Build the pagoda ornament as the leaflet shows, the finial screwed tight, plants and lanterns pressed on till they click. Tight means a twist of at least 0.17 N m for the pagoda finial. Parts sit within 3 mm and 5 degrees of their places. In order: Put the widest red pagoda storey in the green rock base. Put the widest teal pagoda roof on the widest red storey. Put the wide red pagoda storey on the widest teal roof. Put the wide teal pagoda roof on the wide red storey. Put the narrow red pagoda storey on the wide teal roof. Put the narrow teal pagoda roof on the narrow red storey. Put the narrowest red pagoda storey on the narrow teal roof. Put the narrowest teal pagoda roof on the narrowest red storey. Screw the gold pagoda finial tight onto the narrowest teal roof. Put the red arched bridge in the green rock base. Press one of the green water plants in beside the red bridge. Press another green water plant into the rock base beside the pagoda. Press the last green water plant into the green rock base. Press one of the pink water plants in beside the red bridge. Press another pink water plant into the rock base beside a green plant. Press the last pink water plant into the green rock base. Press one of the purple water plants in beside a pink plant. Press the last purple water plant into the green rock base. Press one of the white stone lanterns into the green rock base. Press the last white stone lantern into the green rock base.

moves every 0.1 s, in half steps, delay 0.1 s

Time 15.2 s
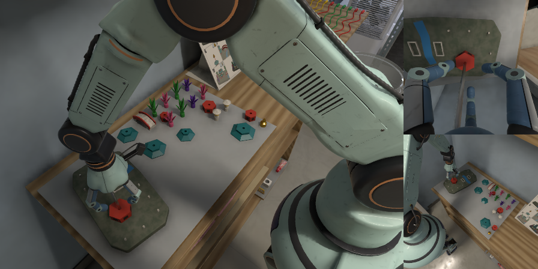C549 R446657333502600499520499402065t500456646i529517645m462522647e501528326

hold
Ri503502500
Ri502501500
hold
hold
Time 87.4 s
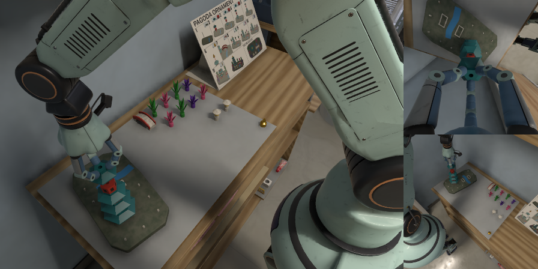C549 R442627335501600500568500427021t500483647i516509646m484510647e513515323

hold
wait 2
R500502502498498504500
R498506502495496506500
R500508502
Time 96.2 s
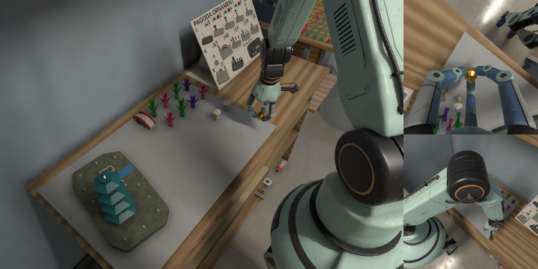C549 R548668417500600500450500414018t500483646i515509646m485509646e555529381

R415438434498462500500
R411444432500460500500
R413450432500458500500
R411454430498454500500
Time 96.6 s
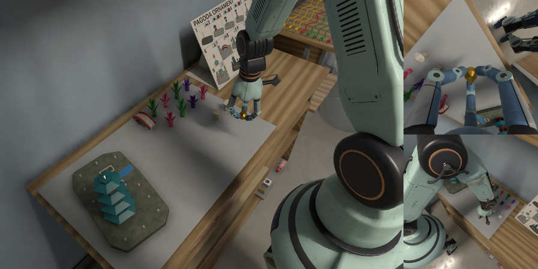C549 R530655403501600501476501403018t500483646i515509646m485509646e546517365

R407456428498452502500
R407460429498452502500m514490492
R405462427498450502500
R407466428498450502500
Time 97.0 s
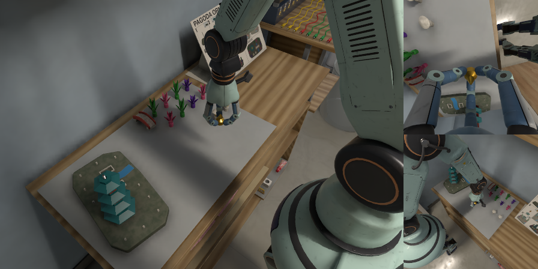C549 R510645387501600501513500401018t500483646i515509646m485509646e539510351

R405466427498450500500
R405468427498452500500
R403470427498452502500
R405472427498452502500i486490491m513490492
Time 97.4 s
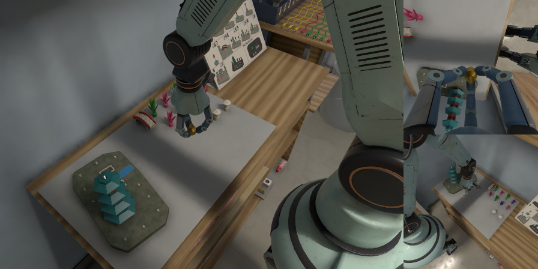C549 R487637369501600500553500415018t500483646i515509646m485509646e532507338

R405474427498454502500
R403474427498456502500
R402476425498458502500
R402478425500462502500i487491492
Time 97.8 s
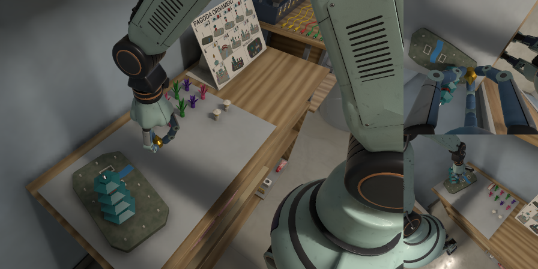C549 R466631353501600500578500437018t500483646i515508645m485508646e525509331

R405482427500468502500
R409486430498472500500
R424492441498478500500
R444500456498484502500
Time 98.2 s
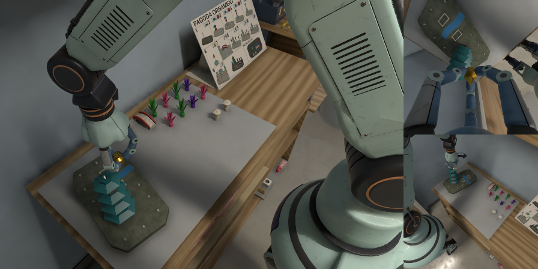C549 R449628340501600500589499454018t500483646i515508645m485508646e518513326

R469506474500492502500
R485508490
R494508497
R498504500498498502500
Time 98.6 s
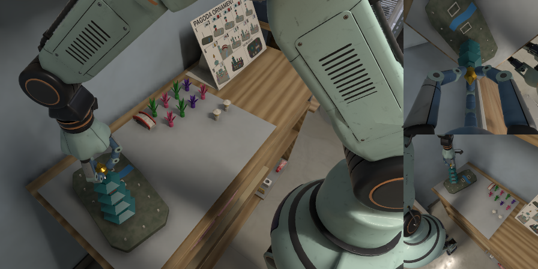C549 R442629335501600501591500459018t500483646i515508645m485508646e512516324

Ri488490493m513490493
hold
hold
R500502498
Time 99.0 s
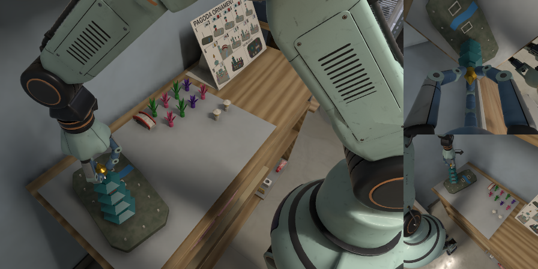C549 R442630335500600500591500459018t500483646i515508646m485508646e512516324

R502508498502500500500
R502510498
R502510500
R500510500
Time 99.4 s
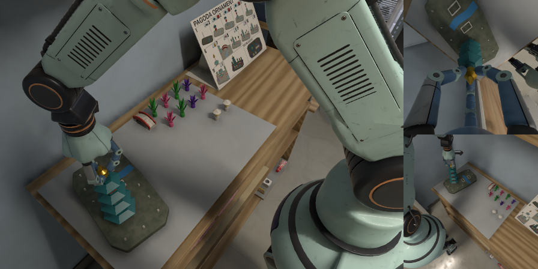C549 R443631335500600501591500460018t500483646i515508646m485508646e512517324

R500512500
R500500500
hold
hold
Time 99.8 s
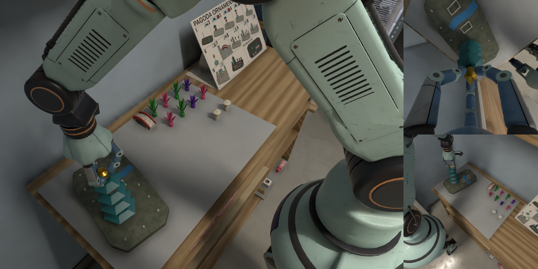C549 R442632335500600501591500459018t500482646i515508646m485508646e511517324

hold
hold
hold
R502492500
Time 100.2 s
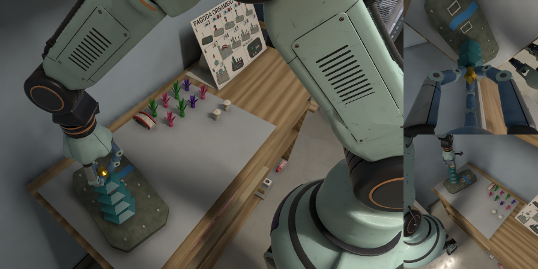C549 R443632335500600501591500459018t500482646i515508646m485508646e511517324

R500486500
R500488500
hold
hold
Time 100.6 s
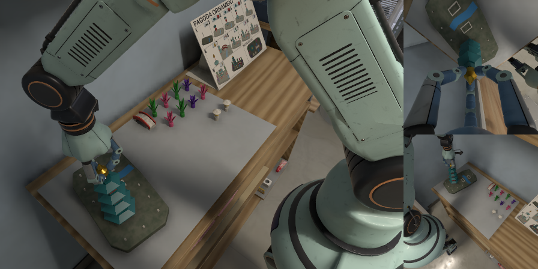C549 R443630335500600501591500459018t500482646i515508646m485508646e512516323

hold
R500502500
R498506498498500498500
R498508498i488490493m512489493
R500510500
R500510500
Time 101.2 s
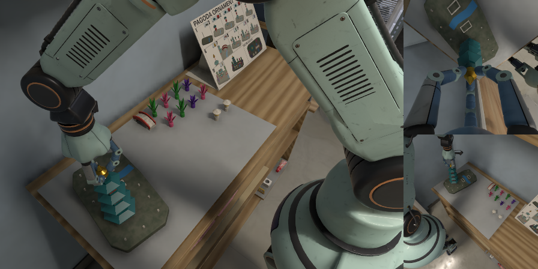C549 R442631335501600500591499459018t500482646i515508646m485508646e511517324

R500510500
R500510500
R500510500
R500508500
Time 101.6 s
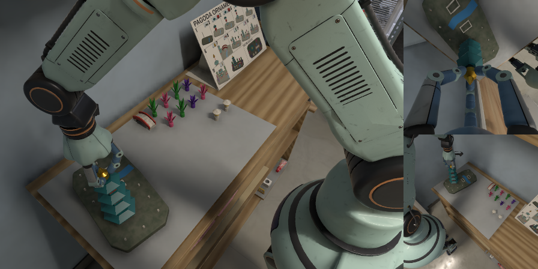C549 R442633335501600500591499459019t500482646i515508646m485507646e510518324

hold
R500500500
hold
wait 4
R500500500500546500500
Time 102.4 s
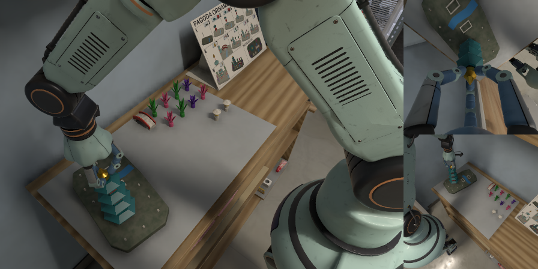C549 R442634335501600500591499459019t500482646i515508646m485507646e510518324

R500500502500592502500t500514493i489490493
R500500502500608502500
R500500502500608500500
R500500502500610498500
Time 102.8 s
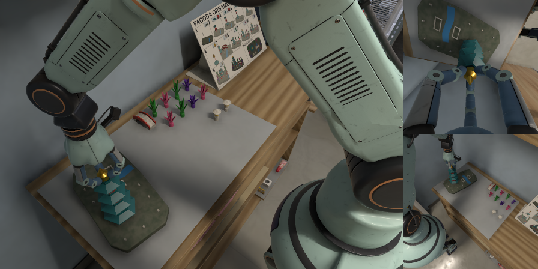C549 R442634335500600500548500412019t500482646i515507646m485508646e510518324

R500500502500608500500
R502500502500608500500
R502500502500608500500
R502500502500608500500
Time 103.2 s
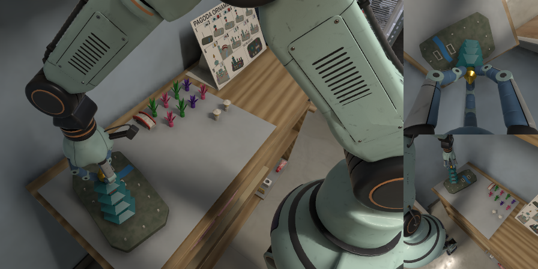C549 R442634335500600500458500409019t500482646i515507646m485508646e510518324

R502500502500606500500
R504500502498608500500
R504500502498608500500
R504500502500610500500
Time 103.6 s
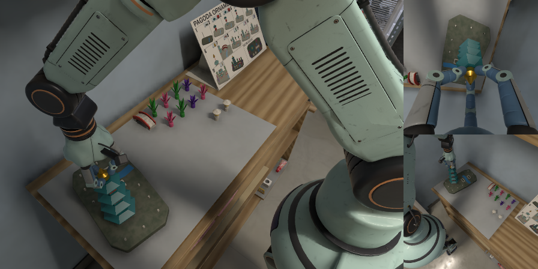C549 R442634335500600500409500459019t500483646i515508646m485508646e510518324

R504500500500610498500
R504500500498608500500
R504500500498610500500
R502500500500608500500t500514493i488491494m511487492
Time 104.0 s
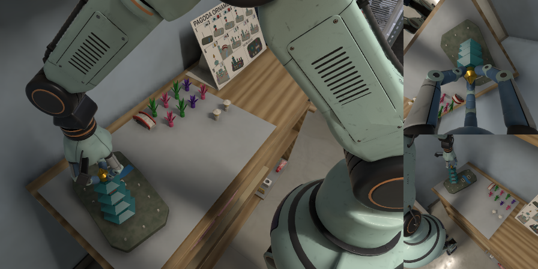C549 R442634335500600500408500540019t500483646i516508646m486509646e510518324

R502500500500610500500
R502500498498610500500
R502502498498606500500
R502500500500608500500
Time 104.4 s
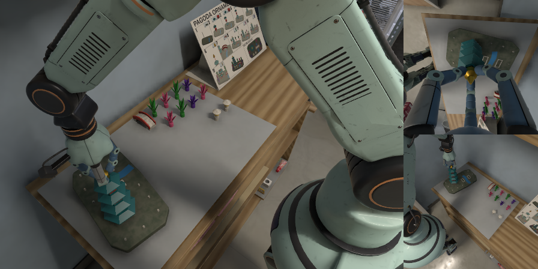C549 R442634335500600500468500595018t500483646i516508646m486508646e510518324

R502500498500608500500
R500502498500610500500
R500500500498606500500i487492493m509487493
R500500500498610500500
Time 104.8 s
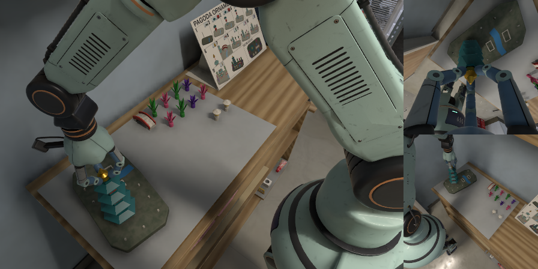C549 R442634335500600500548500588018t500483646i516507646m486508646e510518324

R500502500500608500500
R500500500500608500500
R500500500500602500500t500511495i491494496m508492495
R500502500500560500500t500504499i497498499m503497499
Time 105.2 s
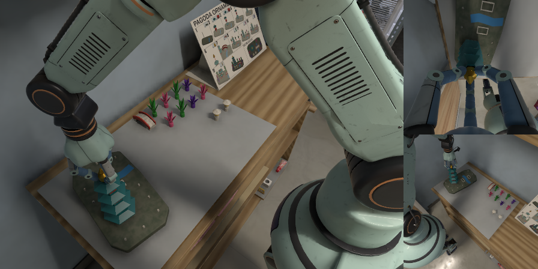C549 R442634335500600500597500524019t500482646i515508646m485507646e510518324

R500502500500520500500t500499500i501500500m500501500
Rt500497500i503501500m498501500
R500502500t500495500i504502500m496502500
hold
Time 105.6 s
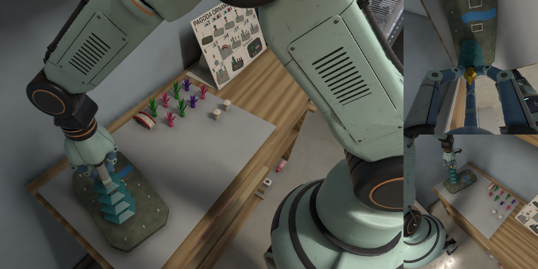C549 R442634335500600500600500507023t500479646i517509646m483509646e510518324

Rt500498500i503502500m496502500
Ri502502500
R500500500500492500500t500499500m498502500
R500500500500454500500
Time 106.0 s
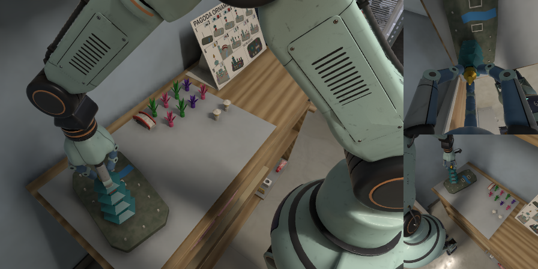C549 R442634335500600500600500508031t500477646i520511646m479511646e510518324

R500500500500414500500i501501500
R500500500500396500500
R500500500500392500500
R500500500500390500500
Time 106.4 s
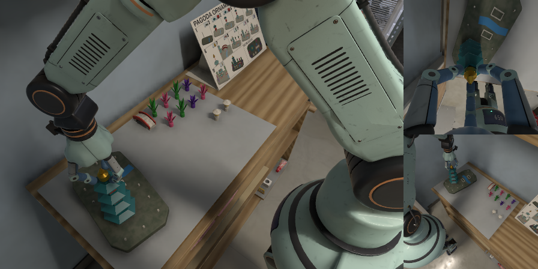C549 R442634335500600500575500566033t500476646i521512646m479512647e510518324

R500498500500390500500
R500498500500392500500
R500500500500390500500
R500500500500392500500
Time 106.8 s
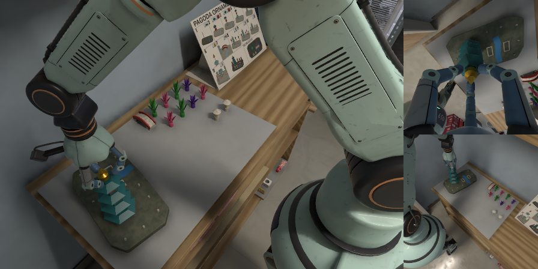C549 R442634335500600500501500600033t500476646i521512646m479512647e510518324

R500500500500394500500
R500500500500390500500
R500500500500390500500
R500500500500392500500
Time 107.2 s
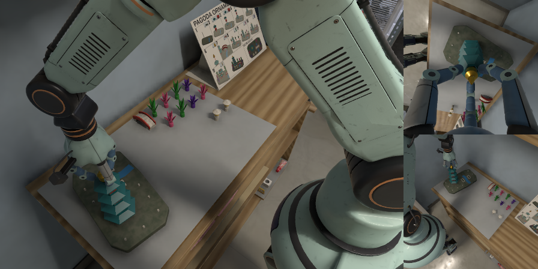C549 R442634335500600500427500568033t500476646i521512646m479512647e510518324

R500500500500392500500
R500500500500392500500
R500500500502390500500
R500500500502392500500
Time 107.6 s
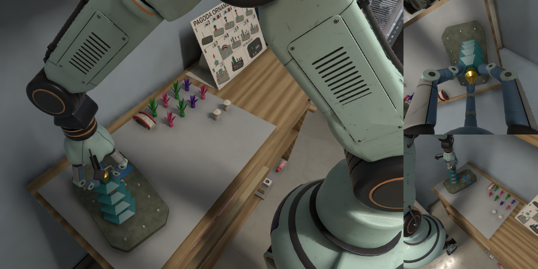C549 R442634335500600500400500492033t500476646i521512646m479512647e510518324

R500500500500390500500
R500500502500390500500
R500500500500390500500
R500500500500390500500
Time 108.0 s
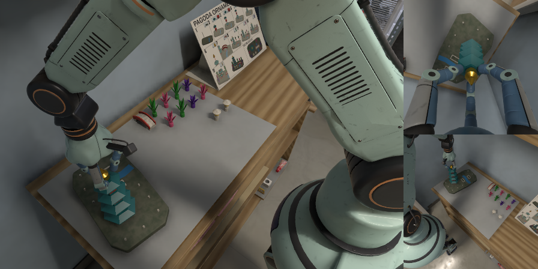C549 R442634335500600500440500420033t500476646i521512646m479512647e510518324

R498500500502392500500
R500500500502390500500
R500498500500394500500
R500498500500394500500
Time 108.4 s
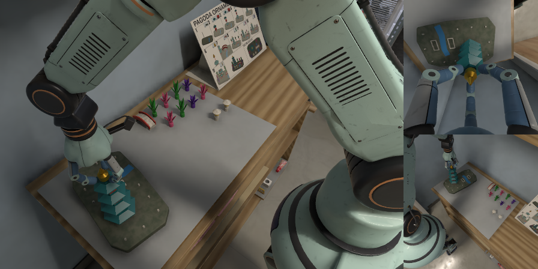C549 R442634335500600500528500404033t500476646i521512646m479512647e510518324

R500500500502392500500
R500500500502390500500
R500500500500400500500t500505500i496498500m504498500
R500500500500436500500
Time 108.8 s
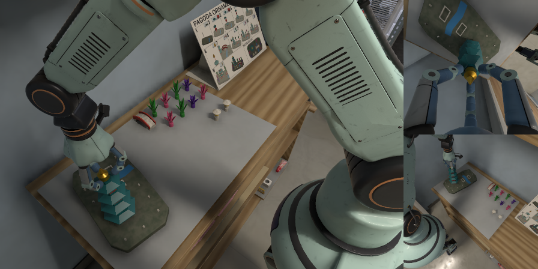C549 R442634335500600500584500446033t500476646i521512646m479512647e510518324

R500500500500478500500t500505500m504498500
Rt500505500i496498500m504497500
Rt500499500i496498500m504497500
Rt500499500i496498500m504497500
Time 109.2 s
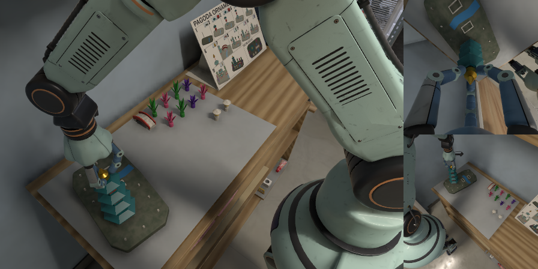C549 R442634335500600500593500463022t500481647i516509646m483509647e510518324

Ri499499500m500500499
Rt500507497i495497497m507497496
Rt500512495i489494494m513493493
Rt500513494i487493492m515492492
Rt500509496i490495494m512493494
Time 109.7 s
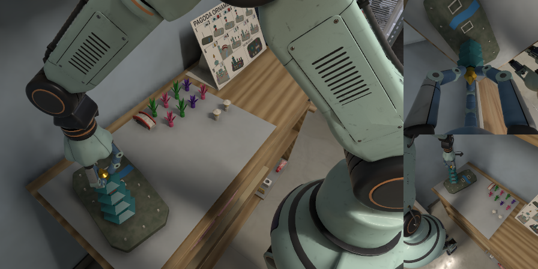C549 R442634335500600500593500462019t500482646i515508646m485509646e510518324

R502500500500508500500t500509497i490495495
R502498500500546500500
R500498500498586500500
R500498500498604500500t500510496i489495495m512492494
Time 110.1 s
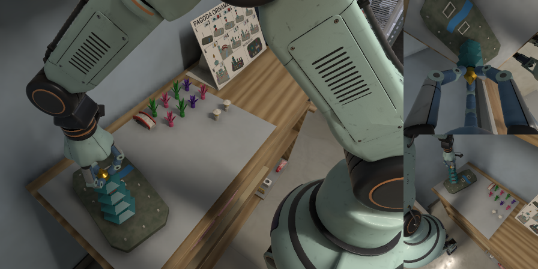C549 R442634335500600500575500434019t500482646i515508646m485509646e510518324

R500498500500610500500t500511495i486494493m514491492
R500498500500610498500t500512494i485493492m516489491
R500498500500610500500i484493491
R502498500500610500500
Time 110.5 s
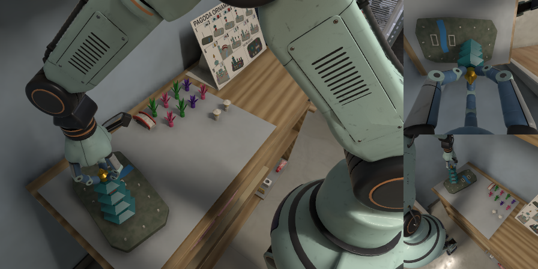C549 R442634335500600500501500400018t500483646i515508646m485510646e510518324

R502498500498608500500
R500498500498606500500
R500498500500608500500
R500498500500610500500
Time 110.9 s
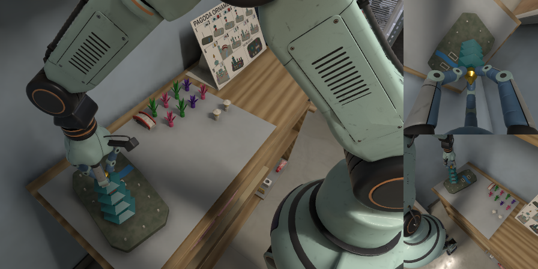C549 R442634335500600500434500425018t500483646i515508646m485510646e510518324

R500498500498608500500
R500498502498610500500
R500498502500610500500i483494492
R502498500500608500500
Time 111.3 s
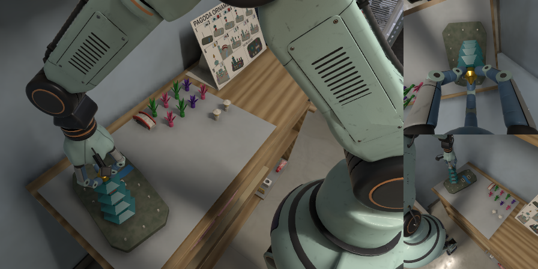C549 R442634335500600500400500498018t500483646i515508646m486510646e510518324

R502498502500610500500
R502498502498608500500
R502500502498606500500
R502500502500608500500
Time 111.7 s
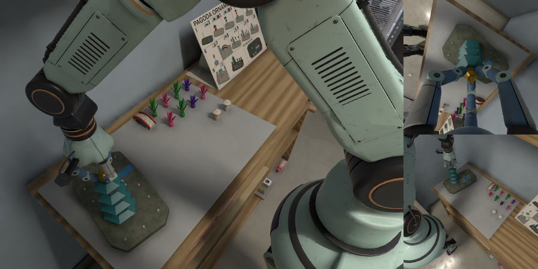C549 R442634335500600500431500572018t500483646i515509646m486510646e510518324

R502498502500610500500
R502498500500610500500i482495491
R502500500500610500500
R502500500498610500500
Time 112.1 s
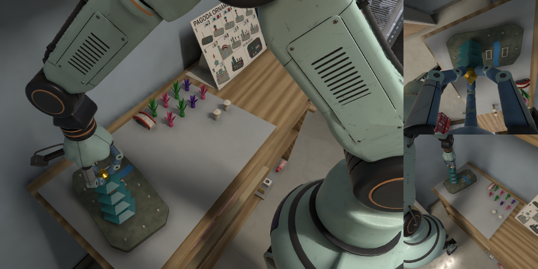C549 R442634335500600500507500600018t500483646i515508646m486509646e510518324

R502498500498608500500
R504500500500608498500
R504500500500610498500
R502500500500610500500
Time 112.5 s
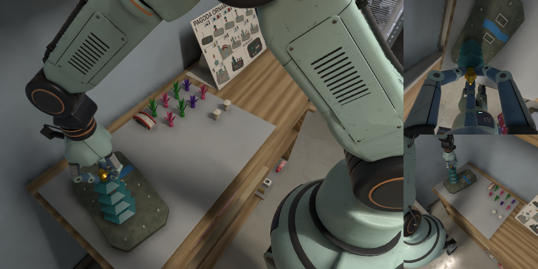C549 R442634335500600500585500553018t500483646i514508646m485509646e510518324

R502500500500600500500t500509496i487496494m512492494
R502498500500564500500t500503499i495499498m504497498
R502500500500522500500t500499500i501501500m499501500
R502500498t500497500i503502500m498502500
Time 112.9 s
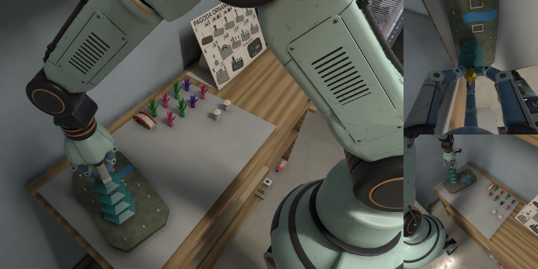C549 R442634335500600500600500508020t500482647i515508646m484509647e510518324

Rt500495500i504503500m496502500
Rt500494500i506504500m495503500
hold
Rt500499500i502501501
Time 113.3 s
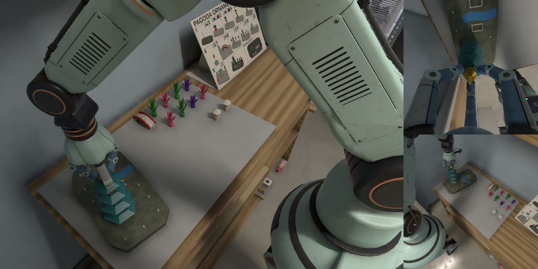C549 R442634335500600500600500508031t500476647i520512646m480512647e510518324

R500500502500492500500m499500500
R500500502500454500500
R500500500500414500500
R500500498500394500500
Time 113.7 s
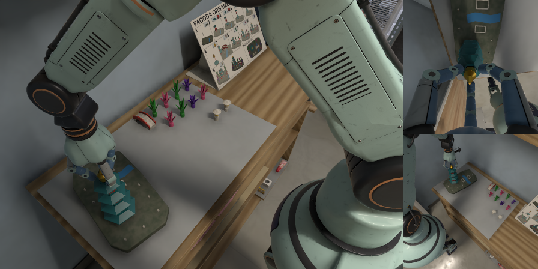C549 R442634335500600500595500531033t500475647i521512647m479512647e510518324

R500500500500390500500
R500500500500392500500
R500500500500392500500
R500500500500392500500
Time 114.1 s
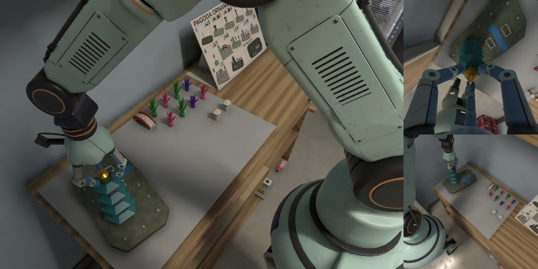C549 R442634335500600500541500591033t500476647i521512647m479512647e510518324

R500500500500392500500
R500500500500392500500
R500500500500390500500
R500500500500390500500
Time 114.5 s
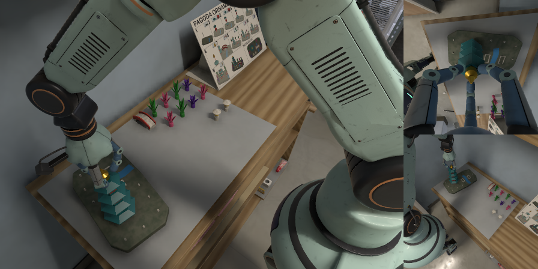C549 R442634335501600500460500592033t500476647i521512647m479512647e510518324

R500500500500392500500
R500500500500390500500
R500500500500390500500
R500500500500392500500
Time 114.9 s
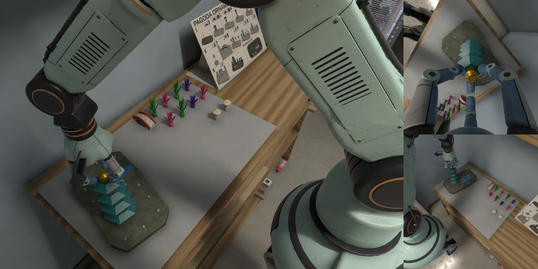C549 R442634335501600500405501532033t500476647i521512647m479512647e510518324

R500500500500392500500
R500500500500392500500
R500500500500390500500
R500500500500390500500
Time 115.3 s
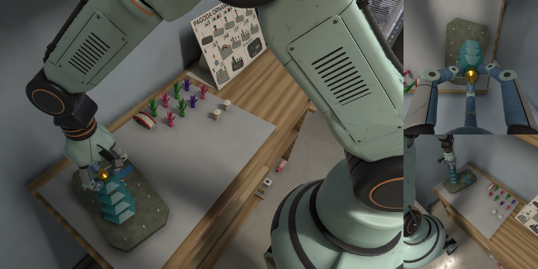C549 R442634335501600500412500452033t500476647i521512647m479512647e510518324

R500500500500392502500
R500500500500392502500
R500500500502390500500
R500500500502390500500
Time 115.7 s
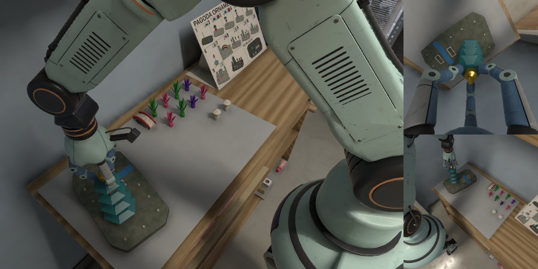C549 R442634335500600499477499403033t500476647i521512647m479512647e510518324

R500500500500392500500
R500500500500392500500
R500500500500392500500
R500500500500392500500
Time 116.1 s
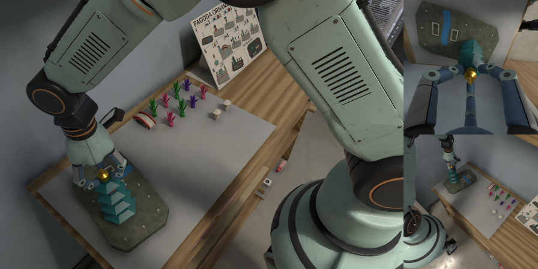C549 R442634335500600500556499417033t500476647i521512647m479512647e510518324

R500500500500398500500t500505500i495497500m505497500
R500500500500438502500
R500500500500478502500t500505500i495497500m505497500
Rt500505500i494497500m505497500
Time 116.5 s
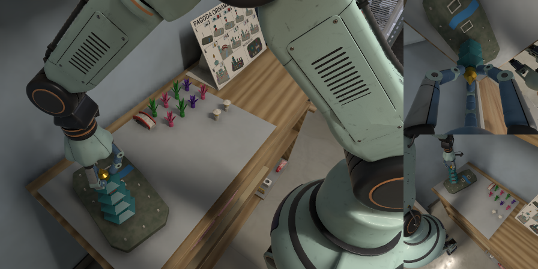C549 R442634335500600499593500463024t500480647i517510647m482510647e510518324

Rt500501500i495497500m503499500
Rt500501499i498499499m502499499
R500500500t500506497i493495496m508495496
Rt500511495i488493493m513492493
Ri488493493
Ri488493493
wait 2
R500498500502546500500
